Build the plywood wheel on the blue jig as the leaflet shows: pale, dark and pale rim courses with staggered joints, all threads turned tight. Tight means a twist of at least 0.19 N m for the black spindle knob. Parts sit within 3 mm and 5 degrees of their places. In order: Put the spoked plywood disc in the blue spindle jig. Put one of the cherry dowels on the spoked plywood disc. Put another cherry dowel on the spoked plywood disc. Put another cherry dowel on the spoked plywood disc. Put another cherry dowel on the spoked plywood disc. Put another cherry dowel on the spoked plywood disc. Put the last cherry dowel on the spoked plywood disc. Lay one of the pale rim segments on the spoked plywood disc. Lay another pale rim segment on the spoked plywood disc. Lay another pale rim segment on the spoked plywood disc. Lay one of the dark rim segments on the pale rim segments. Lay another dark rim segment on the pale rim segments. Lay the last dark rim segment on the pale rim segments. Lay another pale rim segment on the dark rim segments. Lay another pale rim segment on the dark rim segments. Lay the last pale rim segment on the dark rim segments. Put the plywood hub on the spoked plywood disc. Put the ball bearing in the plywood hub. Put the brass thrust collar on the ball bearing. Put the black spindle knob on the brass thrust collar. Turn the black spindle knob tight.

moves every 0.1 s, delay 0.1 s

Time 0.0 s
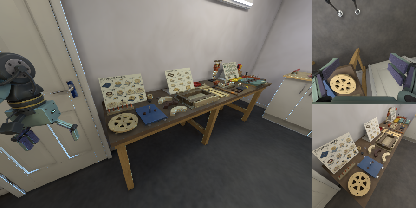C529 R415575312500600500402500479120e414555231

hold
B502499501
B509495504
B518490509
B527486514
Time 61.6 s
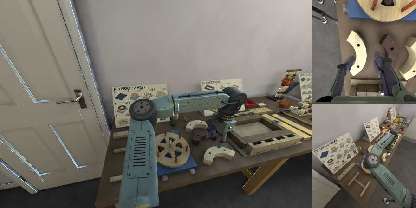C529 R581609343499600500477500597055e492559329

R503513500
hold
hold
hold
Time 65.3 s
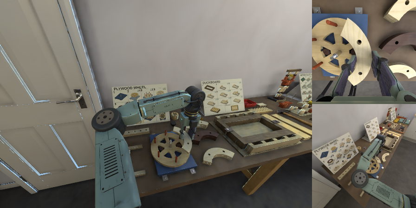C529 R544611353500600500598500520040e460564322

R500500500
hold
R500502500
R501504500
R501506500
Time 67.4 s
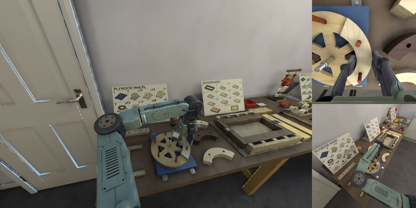C529 R544623353500600499598500520047e459571323

hold
hold
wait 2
R501486500500496500500e502490499
R504473499500489500500e505480498
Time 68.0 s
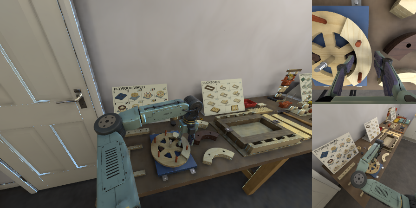C529 R544622353500600499598500521055e459571323

R515466496500478500500e514475500
R526468493500467500500e523475503
R534477491500461500500e530477505
R538488490500460501500e532481505
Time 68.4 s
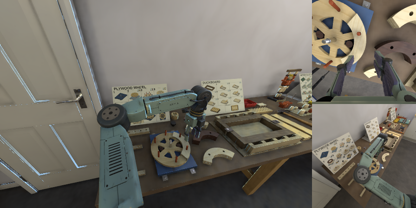C529 R552608351500600499583500556055e465561323

R539496490500459500500e534484505
R539499490500459500500e533486504
R540501489500459500500e534498507
R540505490501460500500e535506508
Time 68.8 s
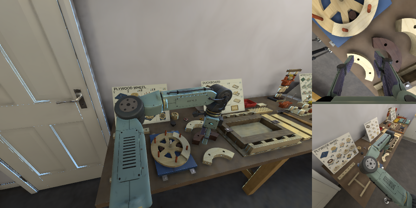C529 R569607346499600499536501593055e479554326

R538513491501463500500e532506506
R531520492500468499500e526503503
R518522495500479499500
R507519498500490499500
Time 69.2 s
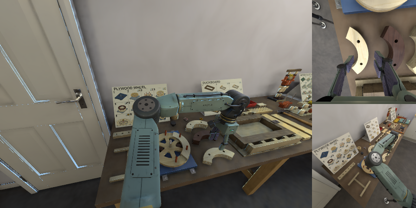C529 R583613343500600500485500599055e493555328

R501511500
R499504500500499500500
hold
hold
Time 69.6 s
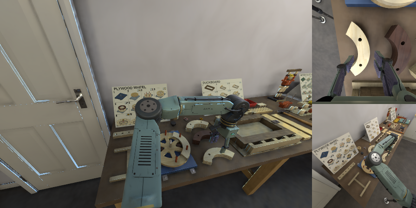C529 R584617342500600500479500598055e495557329

R499512500
R499524500
R499525500e498509503
R499518500
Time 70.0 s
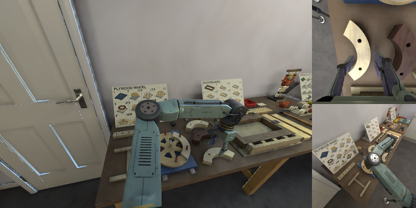C529 R584623342500600500479500598055e494560330

R500508499
R500504500
hold
R500500500500500500475
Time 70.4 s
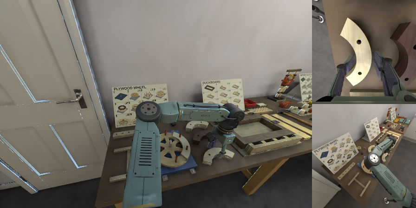C529 R584627342500600500480500598055e494562330

hold
hold
hold
hold
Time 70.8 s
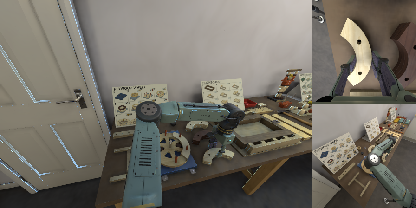C529 R584627342500600500480500598041e494562330

hold
hold
hold
hold
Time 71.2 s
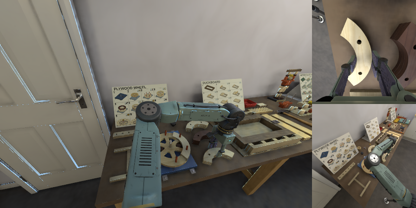C529 R584627342500600500480500598040e494562330

hold
R498484501500499500500
R496467501500497500500
R487458504500495500500e489478492
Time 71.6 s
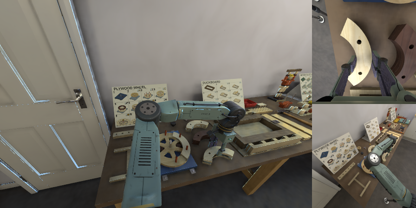C529 R583622342500600500478500598040e494561330

R476458507500493500500e480485493
R463468510500492500500e468499496
R454481513500491500500e461503495
R449492516499490501500e457501491
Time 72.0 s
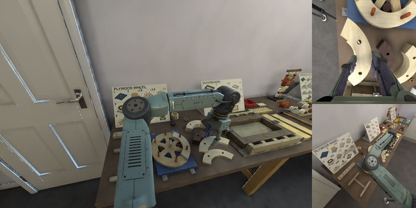C529 R569607347501600501466500594040e480556327

R446498516499489501500e456501488
R447501516499490501500e459500486
R447500516500490500500e460500484
R446499516500489500500e461502482
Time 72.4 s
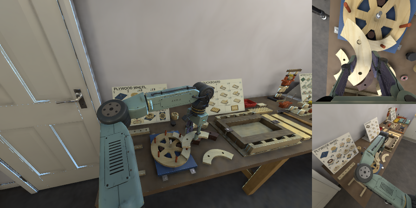C529 R548606353500600500454500589040e466556322

R447500515500490501500e465503482
R448501515499491501500e468504482
R449501515500491500500e470502481
R450503515500492500500e473503481
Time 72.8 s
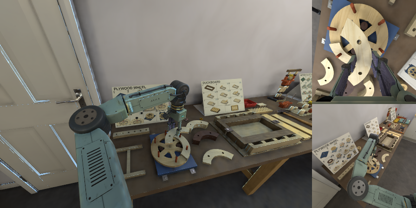C529 R525606360500600499441501581040e450557314

R453506514500493501500
R467510510500495501500
R482513505500497501500
R493509502
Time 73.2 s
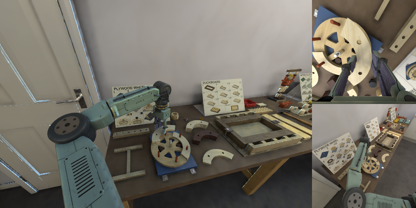C529 R508610365500600499434501575040e439560307

R498503501
hold
hold
R501502500
R501504500
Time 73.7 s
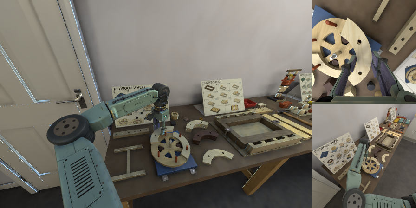C529 R507611365500600499434500575040e439561307

R500506500
R500507500
hold
hold
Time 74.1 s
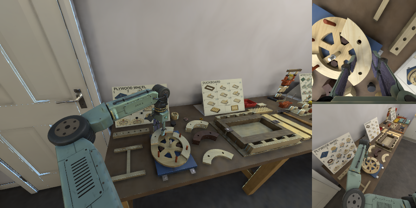C529 R507613365500600499434500575040e439562307

hold
R499511500e498502499
R499522500501501499500
R500522500
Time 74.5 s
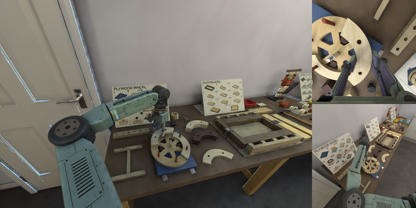C529 R507615365500600499434500575040e438563307

R500516500500500500500
R500508500
hold
hold
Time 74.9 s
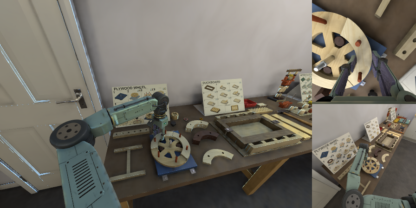C529 R507623365500600500434500575040e437566308

R500501500500500500515
hold
hold
hold
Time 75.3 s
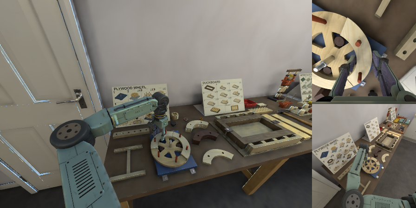C529 R507623365500600500434500575047e437567308

hold
hold
R501486500500501500500
R505472499500502500500e505485500
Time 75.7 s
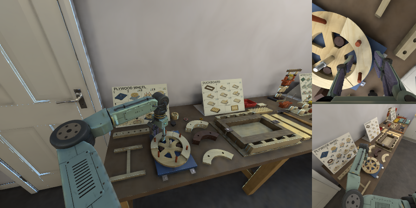C529 R507623365500600500434500575055e437567308

R516465495500504500500e511480503
R529468491500506500500
R539478489500507500500
R546488487500508500500
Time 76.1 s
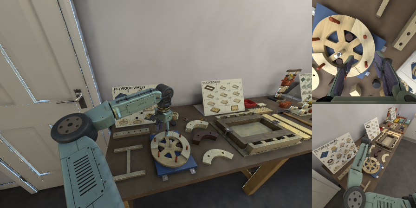C529 R514610363500600500438500579055e442560309

R548497486500509500500e528494518
R548499485500509500500e530494517
R549500485500509500500e532496517
R548500486500509500500e534498517
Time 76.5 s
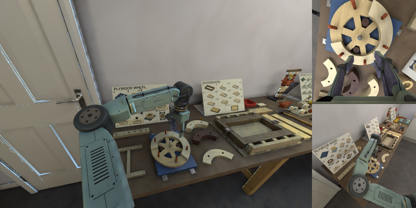C529 R534607357500600500449500586055e454557317

R549500486500510499500e537499517
R548500486500509499500e536499514
R549501486500509499500e539499513
R548501486500509500500e540500511
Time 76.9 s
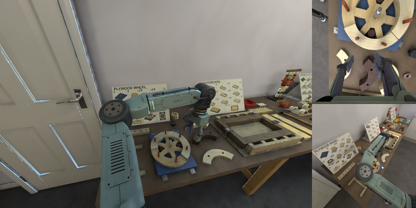C529 R555607351500600500462500592055e470556324

R548503486500509500500e542501510
R546508486500508500500e540504508
R537519489500506499500e532509507
R527528492500505499500
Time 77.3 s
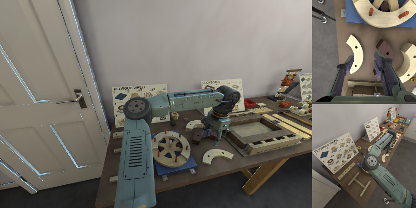C529 R576608345499600500474500597055e488557328

R515527496500504499500
R506521498
R500511500
hold
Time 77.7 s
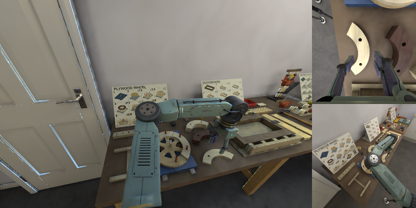C529 R584619342500600500480500598055e494562330

hold
R500500500
R500502500
R500513500
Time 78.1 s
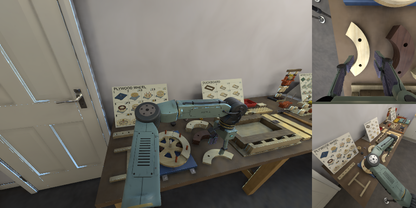C529 R584620342500600500479500598055e494563330

R500523499e499508502
R500524499
R500517499
R500509500
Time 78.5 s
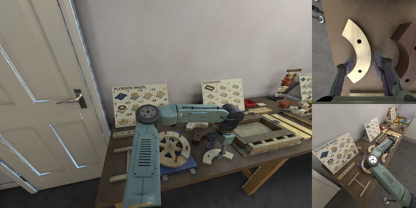C529 R584629342500600500479500598055e494566331

hold
hold
R500500500501500500475
hold
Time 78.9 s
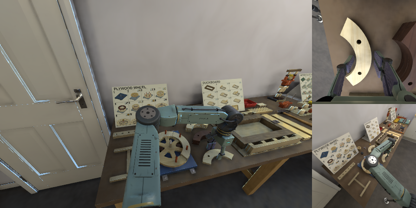C529 R584630342500600500479500598055e494567332

hold
hold
hold
hold
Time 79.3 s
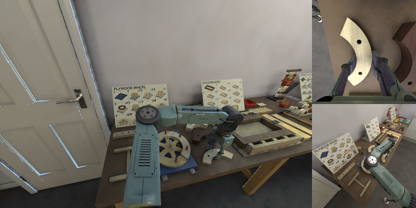C529 R584630342500600500479500598041e494567331

hold
hold
hold
hold
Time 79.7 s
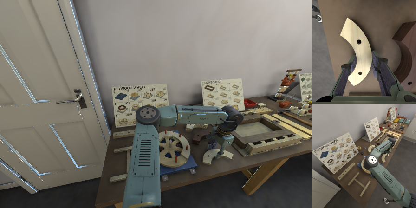C529 R584630342500600500479500598040e494567331

R499486500499494500500
R497470499499487500500
R492459498500476500500e494474493
R486456497500466501500e488468490
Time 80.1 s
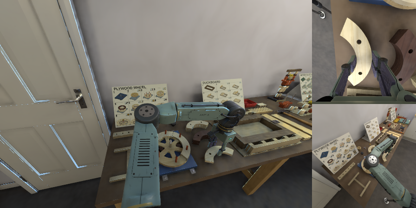C529 R583622342500600500466500594040e493564331

R477461495500461500500e479476490
R467471493500459500500e469490492
R462484492499459500500e464493491
R460493491499458501500e462493489
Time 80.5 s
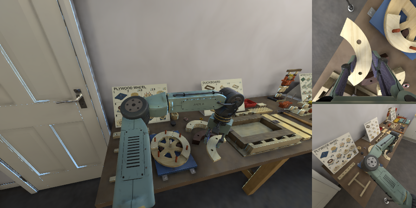C529 R571607339501600501420500560040e484555327

R459498491499457501500e462502490
R460500492499458500500
R460501492499458500500
R461501491499459501500e464503485
